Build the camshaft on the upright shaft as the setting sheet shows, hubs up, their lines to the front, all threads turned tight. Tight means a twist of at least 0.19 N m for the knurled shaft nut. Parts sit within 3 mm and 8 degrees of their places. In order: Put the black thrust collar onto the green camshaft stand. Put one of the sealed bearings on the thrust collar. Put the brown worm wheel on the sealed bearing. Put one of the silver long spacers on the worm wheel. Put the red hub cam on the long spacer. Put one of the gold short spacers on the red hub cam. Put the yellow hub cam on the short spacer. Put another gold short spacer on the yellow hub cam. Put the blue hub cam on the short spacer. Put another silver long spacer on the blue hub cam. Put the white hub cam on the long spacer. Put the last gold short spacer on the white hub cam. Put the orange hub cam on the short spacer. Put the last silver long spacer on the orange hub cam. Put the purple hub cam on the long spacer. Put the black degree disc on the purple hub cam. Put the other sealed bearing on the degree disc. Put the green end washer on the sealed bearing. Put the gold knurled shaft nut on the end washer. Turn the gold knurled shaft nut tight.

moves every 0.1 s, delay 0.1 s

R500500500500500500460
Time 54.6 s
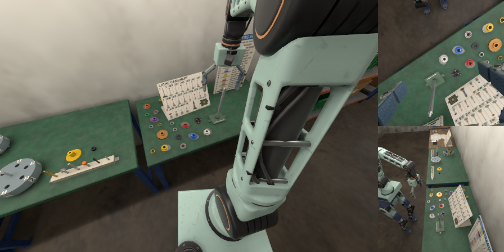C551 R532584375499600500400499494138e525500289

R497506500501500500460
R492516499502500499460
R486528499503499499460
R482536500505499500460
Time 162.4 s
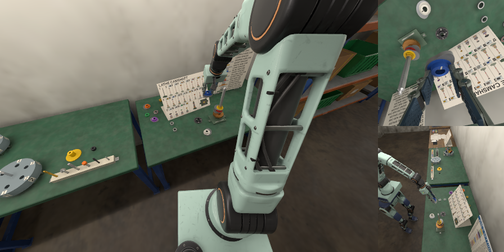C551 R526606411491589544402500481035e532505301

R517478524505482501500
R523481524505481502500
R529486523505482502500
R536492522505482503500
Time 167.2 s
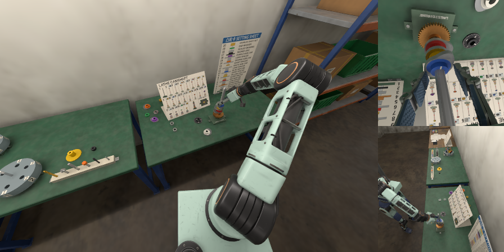C551 R556651431460582542428500431056e573546330

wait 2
R505492496
R509483490
R512475481
R510475473500500500494
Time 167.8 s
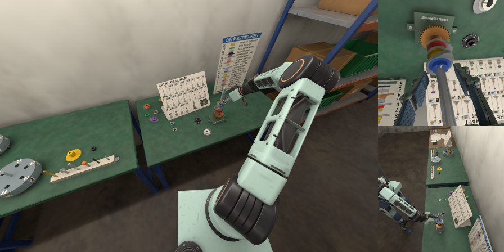C551 R559645427461582542428501431056e574540325

R503486463
R494498454
R484506452
R477509455499499501500
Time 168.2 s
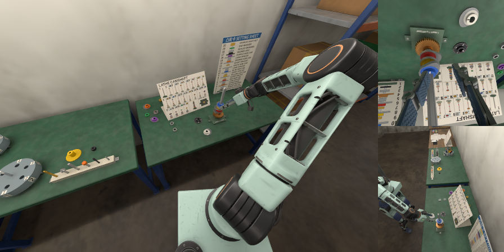C551 R556643406461582542428501431050e577529312

R470511460499497501500
R464512467500496501500
R457513475500495500500
R454512483499494500500
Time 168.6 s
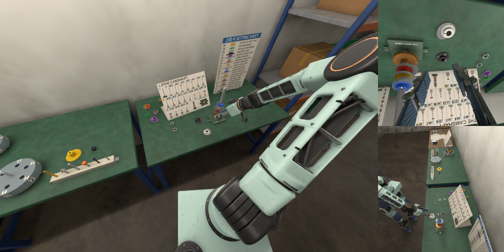C551 R542648394459581541431501428050e579526307

R451512491499494500500
R450513497499494500500
R449514502500493501500
R450515505500493500500
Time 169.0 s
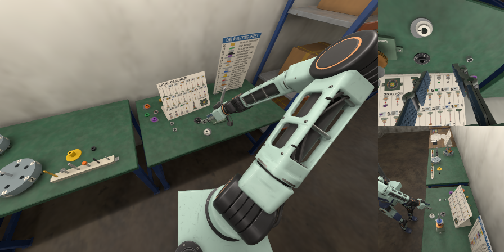C551 R521654391455582536438500422050e575529315

R451516507500493500500
R451517510500493500500
R452519510500494500500
R454521509500494500500
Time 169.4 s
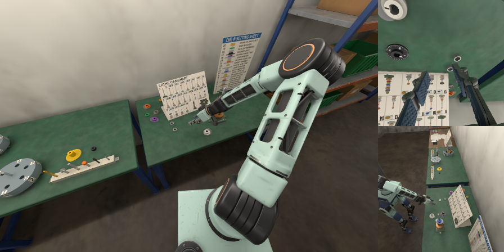C551 R499662395452582531446500416050e565536328

R456524507500494500500
R458526506500495500500
R464526503500496500500
R471524501501497500500
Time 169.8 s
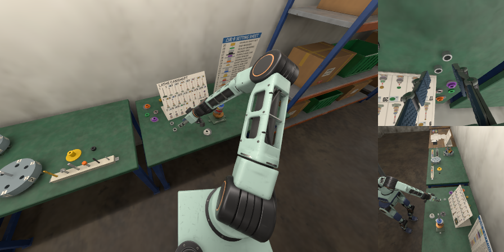C551 R481673397449582526453499412050e554546339

R481519500501498500500
R489513500
R496507500
R499502500
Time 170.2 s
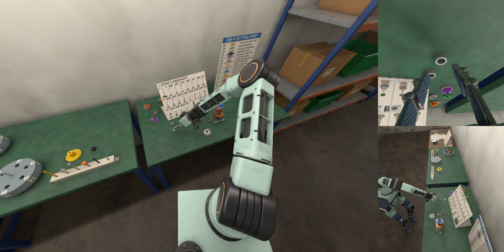C551 R475679397449582526455500411050e551553343

hold
hold
R497506500
R494512501
R491520503
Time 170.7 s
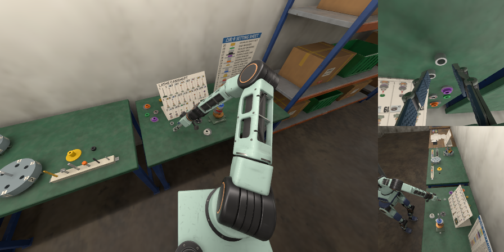C551 R474681397449582526455500411050e550555344

R490523504
R491521503
R494515502
R497508502
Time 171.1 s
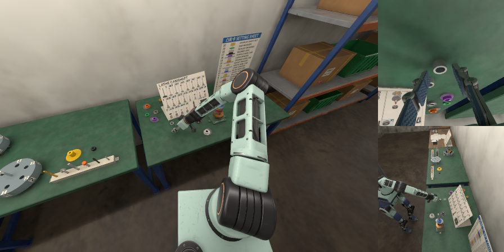C551 R470689399449582526455500411050e548563347

R498504501
R499502501
hold
hold
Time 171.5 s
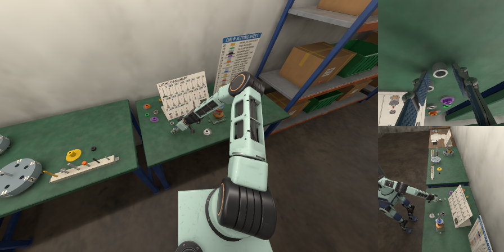C551 R470691399449582526455500411050e547564348

R500500500500500500460
R500500500500500500460
R500500500500500500460
R500500500500500500460
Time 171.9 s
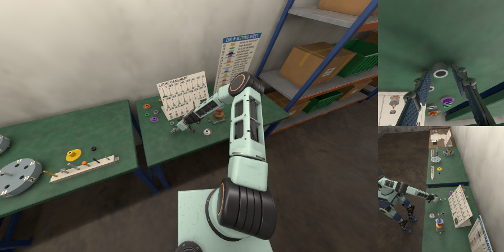C551 R470691399449582526455500411035e547564348

R500500500500500500471
hold
hold
hold
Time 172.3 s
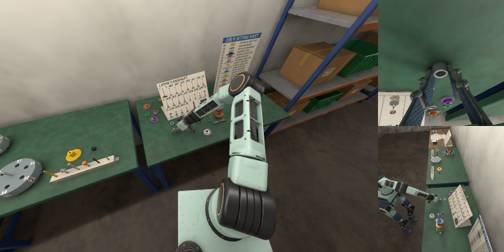C551 R470691399449582526455500411029e547564348

R500493500
R501484500
R505473504
R509466508e495467490
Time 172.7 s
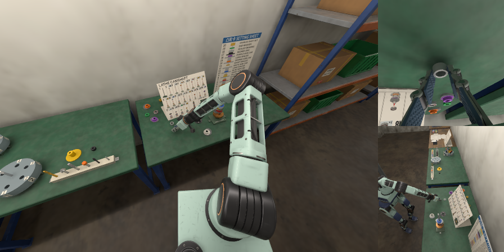C551 R470687399449582526455500411028e547559346

R516461513499502500500
R521458516499503499500
R526458517499503499500
R527457518500504499500
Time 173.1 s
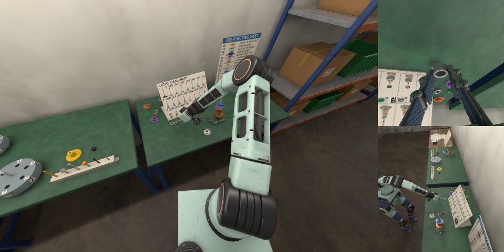C551 R479667406450583527452500413028e545543339

R528458516499504499500
R527458514499504499500
R527458513499504499500
R529458513500505499500
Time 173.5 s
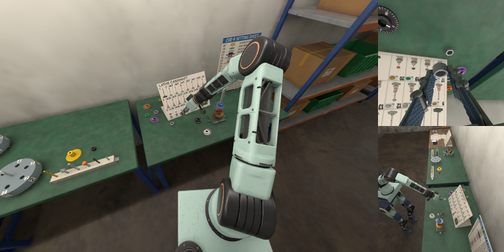C551 R490651412453583529447500415028e544530331

R530458512500505499500
R530458510499504499500
R531458510499504500500
R532458510500504500500
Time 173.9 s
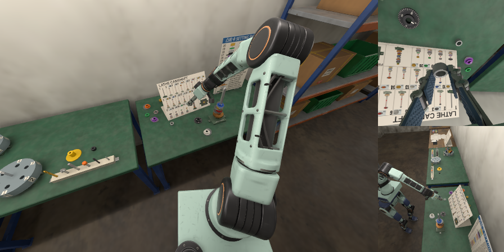C551 R504630418456584532440500420028e544522323

R534460509501504500500
R534462508500504500500
R537463508500504501500
R539465509501503501500
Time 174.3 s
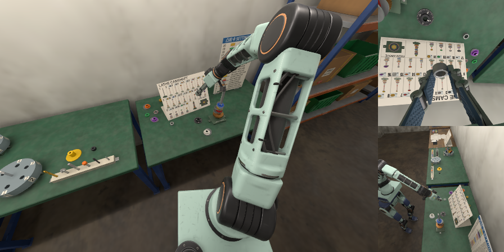C551 R517615421458584535436500423028e547517317

R542471509501502501500
R545476509501502501500e511504500
R548484510
R548492511501501501500
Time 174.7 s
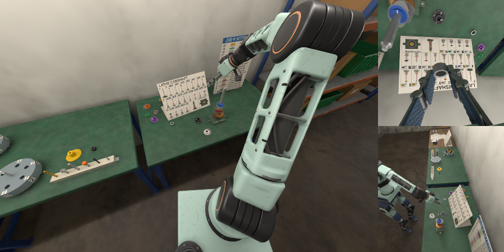C551 R538602425458583537434500425028e552518317

R544501512
R536507511
R525508508
R516506505500500500500
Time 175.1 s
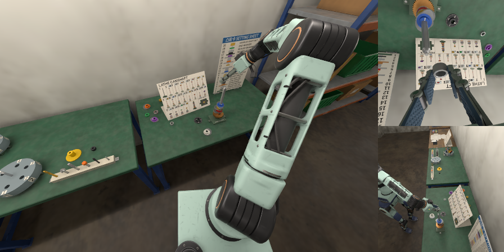C551 R554604430457582538434500425028e559526322

R509503503
R503501501
hold
hold
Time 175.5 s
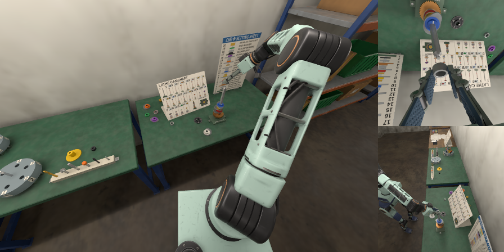C551 R556605431457582538434500425028e561527323

R498507500
R498514501
R498517501501500500500
R500516500
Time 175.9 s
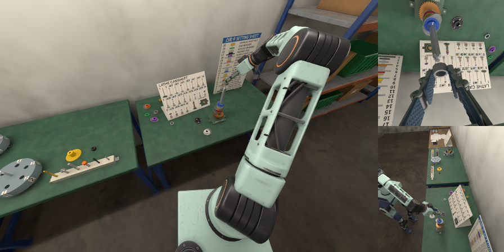C551 R556608431457582538434500425028e561528323

R500514499
R500511500
R500510500
R500511500
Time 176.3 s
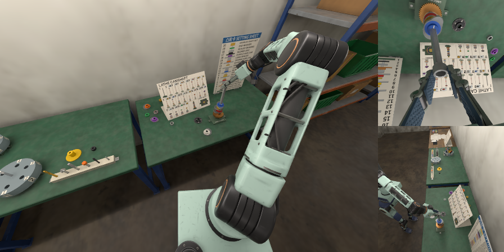C551 R556615431457582539434500425028e562530324

R499515500
R499521500
R499527500
R499531500
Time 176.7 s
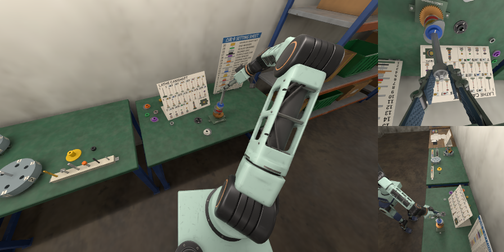C551 R556622431457582538434501425028e564533326

R499533500
R499533500
R499533500
R499533499
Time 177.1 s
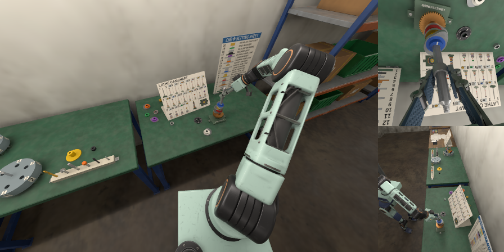C551 R556638431457582538434500425028e566539329

R499527499
R498520500
R498513500
R499508500
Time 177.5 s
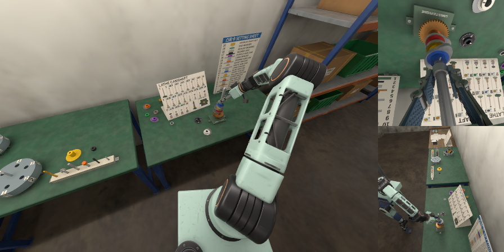C551 R556647431457582539433501425028e568544331

R499504499
R499502499500500500521
hold
R499501500
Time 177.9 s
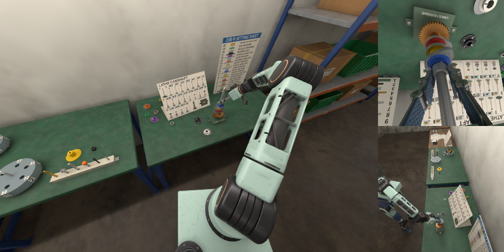C551 R556648431457582539433500425033e569544332

hold
hold
hold
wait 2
R505491496500500500506
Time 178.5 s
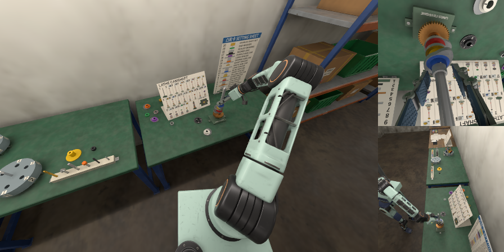C551 R556648431457582539433501425050e569544332

R510482490
R515474483
R518474477
R517483466500499501500
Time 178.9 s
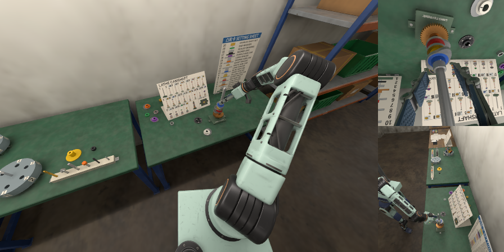C551 R561640426458582539433501426056e570536325

R514494456e509477473
R508502450500499502500e509478472
R501507450
R491514453500499501500
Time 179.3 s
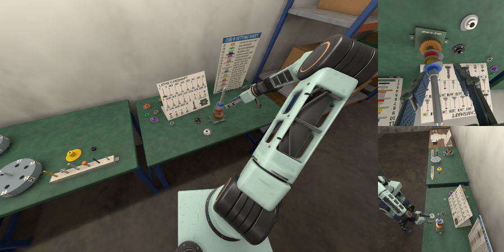C551 R566639404456581539434500425056e575526312

R481518458500499501500
R472523467500499501500
R466527476
R463532486499499500500
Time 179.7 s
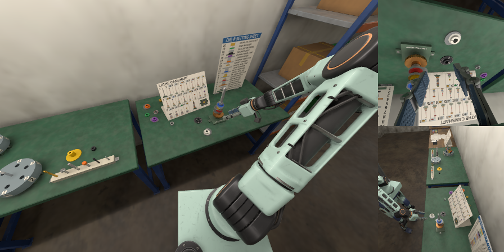C551 R557647390455580540434500425056e578524306

R464535495499499499500
R467538502498499499500
R471541505
R480538507499500499500
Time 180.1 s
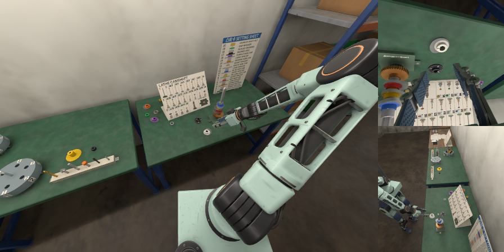C551 R542663388455581537435500424056e582535315

R487534506500500499500
R493525506
R496517504
R498509502
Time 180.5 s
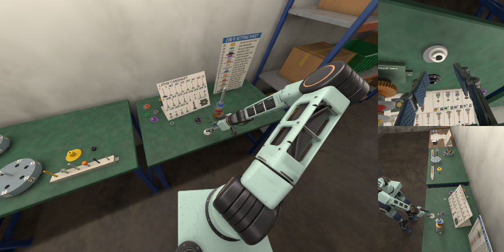C551 R536677391456582537435500424056e585546320

hold
hold
hold
R498505502
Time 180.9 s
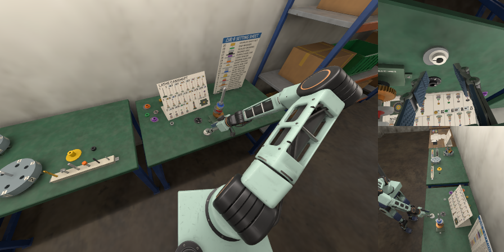C551 R536678391456582537435500424056e586547320

R496512504
R493520506
R491523507
R492520506
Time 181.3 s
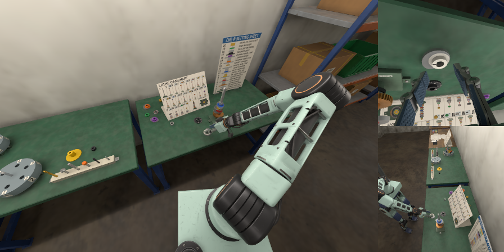C551 R533685393456582537435500424056e587555324

R495514505
R497508503
R498504502
R499502501
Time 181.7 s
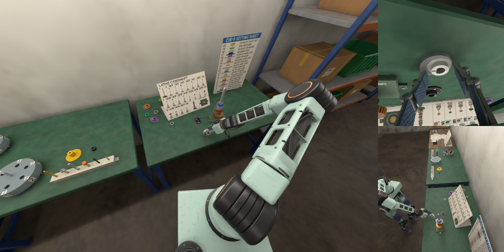C551 R532689395456582537435500424056e587559326

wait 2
R500500500500500500460
R500500500500500500460
R500500500500500500460
hold
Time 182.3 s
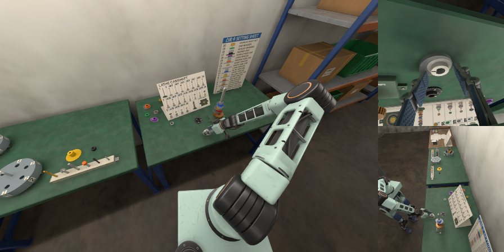C551 R532690395456582537435500424054e587560326

hold
R500500500500500500460
R500500500500500500461
hold
